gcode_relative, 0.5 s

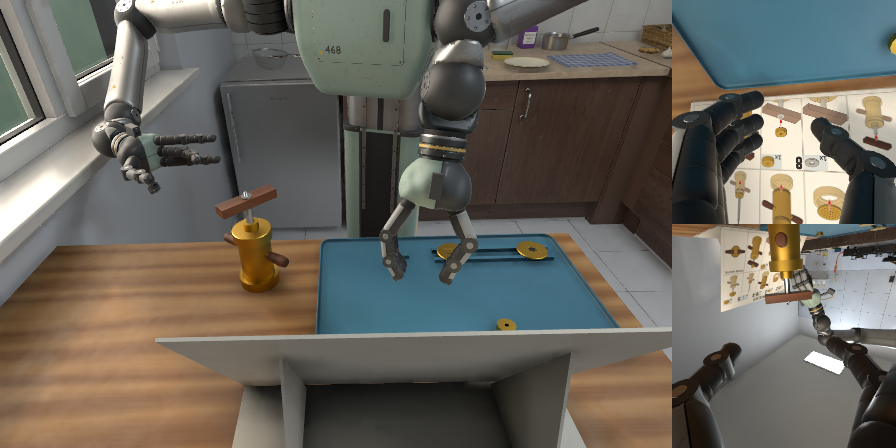R 480 -253 170, 34 94 0, -94 34 0, 80, tips 0 -50 145, 23 102 129, 0 48 147, -23 102 129. L 582 233 136, 39 -2 -92, -9 99 -6, 44, tips 0 35 145, 23 -27 147, 0 -27 146, -23 -28 147. Base. Camera 1038 292 505, -78 -31 -55, -35 94 -3

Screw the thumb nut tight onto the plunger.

T1 G91 G1 X0.0 Y0.0 Z0.0 A0.0 B0.0 C0.0 S79.8
T2 G91 G1 X-27.4 Y89.8 Z-43.2 A1.2 B17.8 C-6.3 S39.1
T2 M100 (thumb) 0.0 -1.8 -0.4
T2 M100 (index) 0.0 1.0 0.0
T2 M100 (middle) 0.0 1.2 0.0
T2 M100 (ring) 0.0 2.2 -0.5
